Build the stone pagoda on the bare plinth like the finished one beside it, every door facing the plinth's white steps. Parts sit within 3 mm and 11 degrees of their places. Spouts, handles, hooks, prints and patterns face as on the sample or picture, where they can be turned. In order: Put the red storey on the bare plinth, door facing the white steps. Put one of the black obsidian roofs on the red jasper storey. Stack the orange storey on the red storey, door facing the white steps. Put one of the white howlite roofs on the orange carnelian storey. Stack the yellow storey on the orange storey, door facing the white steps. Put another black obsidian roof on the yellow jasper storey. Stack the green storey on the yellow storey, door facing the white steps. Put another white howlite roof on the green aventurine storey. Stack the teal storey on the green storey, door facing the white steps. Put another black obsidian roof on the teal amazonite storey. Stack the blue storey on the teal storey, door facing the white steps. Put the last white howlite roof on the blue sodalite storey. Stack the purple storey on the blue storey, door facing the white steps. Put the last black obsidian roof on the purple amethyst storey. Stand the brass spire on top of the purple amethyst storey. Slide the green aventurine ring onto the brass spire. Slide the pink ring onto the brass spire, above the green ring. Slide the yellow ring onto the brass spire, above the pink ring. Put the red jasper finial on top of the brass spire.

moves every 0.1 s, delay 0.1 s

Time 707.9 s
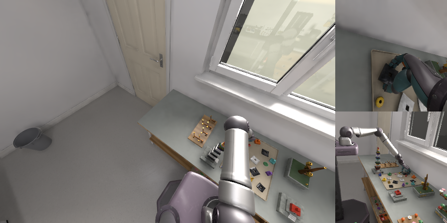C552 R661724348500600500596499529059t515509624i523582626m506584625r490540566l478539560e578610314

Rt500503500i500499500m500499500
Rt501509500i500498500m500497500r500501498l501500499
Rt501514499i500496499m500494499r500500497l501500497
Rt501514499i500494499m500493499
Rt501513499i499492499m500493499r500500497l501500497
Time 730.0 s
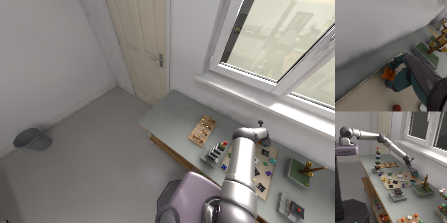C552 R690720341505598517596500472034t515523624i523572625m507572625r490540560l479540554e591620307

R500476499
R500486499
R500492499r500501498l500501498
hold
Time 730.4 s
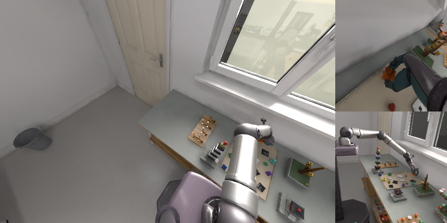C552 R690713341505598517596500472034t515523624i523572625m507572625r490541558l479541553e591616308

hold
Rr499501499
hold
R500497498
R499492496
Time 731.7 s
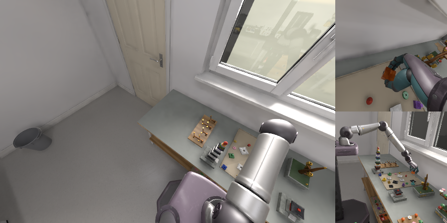C552 R688703328497599516599501510034t515523624i523572625m507572625r490542556l478542551e606587291

R498481474501469499500
R498480472501478499500
R498481474501488499500
R497487478
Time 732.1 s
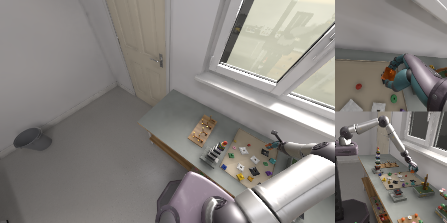C552 R687697319494599515593500538034t515523624i523572625m507572625r490542556l478542551e620578266

R498492485
hold
hold
hold
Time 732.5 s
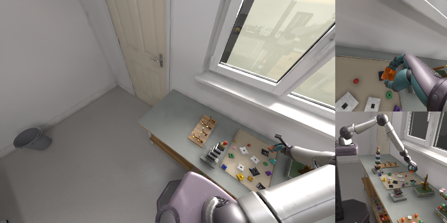C552 R687695316493599516592500539034t515523624i523572625m507572625r490542556l478542551e621576261

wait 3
R499500499
hold
hold
B500496500
B500484500
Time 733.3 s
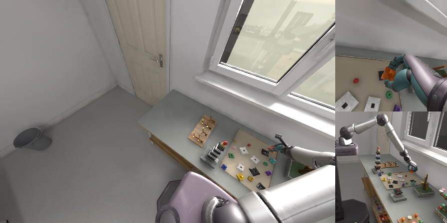C552 R687696316493598516592500539034t515523624i523572625m507572625r490542556l478542551e621577260

R499499499 B500470500
B500465500
B500473499
hold
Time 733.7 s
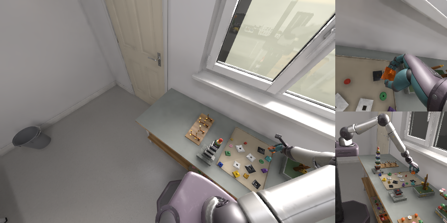C552 R687696315493598516592500539034t515523624i523572625m507572625r490542556l478542551e621577260

hold
hold
hold
hold
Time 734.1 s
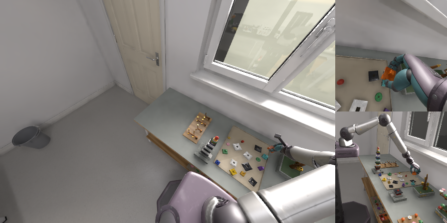C552 R687695316493599516592500539034t515523624i523572625m507572625r490542556l478542551e622576260

Rm499491497r500501500
hold
hold
R499494497
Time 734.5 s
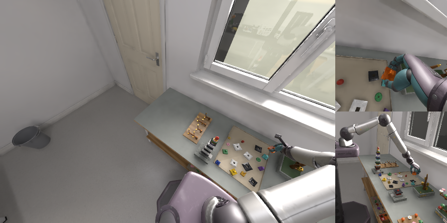C552 R687696316493598516592500539034t515522624i523572625m506572625r490543556l478542551e621576261

R498488493
R497483480500497500500
R496481468500493500500
R495485459500484500500
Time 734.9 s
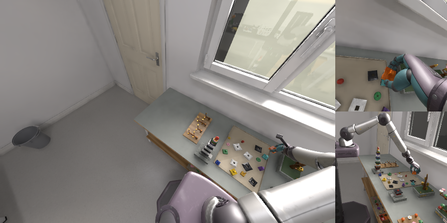C552 R686693314493598516592500540034t515522624i523572625m506572625r490543556l478542551e621574258

R495488458500475500500
R496492459500468500500
R497494461501464500500
R498494462501462500500
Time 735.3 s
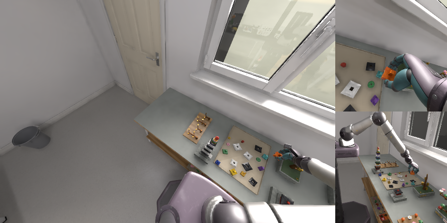C552 R684689300489599512578501563034t515522624i523572625m506572625r490543556l478542551e627579224

R498495462501461500500
R497496462501461499500
R496498463501462500500
R495499463501462500500
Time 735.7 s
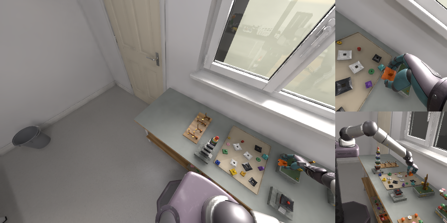C552 R683688288485599507544501590034t515522624i523572625m506572625r490543556l478542551e626596203

R495499464501462500500
R495500463501461500500
R494500464501461500500
R494501464500461500500
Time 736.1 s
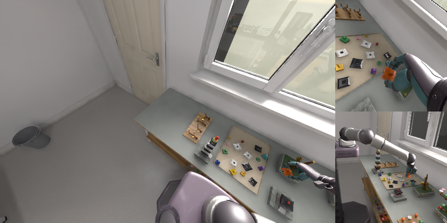C552 R682688277483599502509500600034t515522624i523572625m506572625r490543556l478542551e626603200

R494501465500461500500
R494502464500461500500
R494503464500462500500
R494505463499462500500
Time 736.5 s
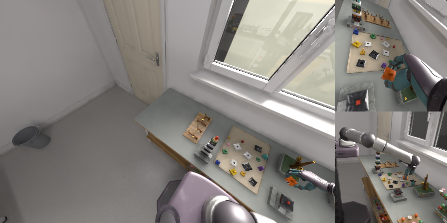C552 R681689265484599495466499594034t515522624i523572625m506572625r490543556l478542551e628609204

R493507463499463500500
R493510461499468500500
R494513461499475500500
R495516465499485500500
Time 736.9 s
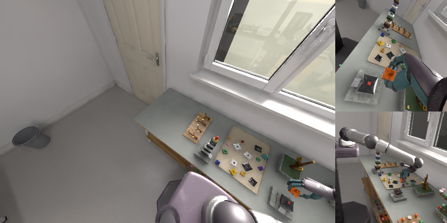C552 R679691253488599489432499573034t515522624i523572625m506572625r490543556l478542551e630612210

R495517472
R496514481500497500500e499512494
R497510489
R498506495
